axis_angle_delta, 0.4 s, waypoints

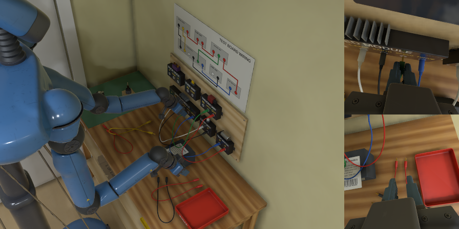R 530 -215 171, 57 0 -82, 0 -100 0, 22. L 757 128 141, 57 0 -82, 0 -100 0, 10. Base. Camera -58 -1029 1437, 40 62 -68, 84 -54 0

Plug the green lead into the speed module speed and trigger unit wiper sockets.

right position: 0.1 0.0 0.0
left position: 0.5 0.1 0.1; rotation: 0.29 -0.56 0.77 0.1; gripper: 0.0
base: 0.0 0.0 0.0
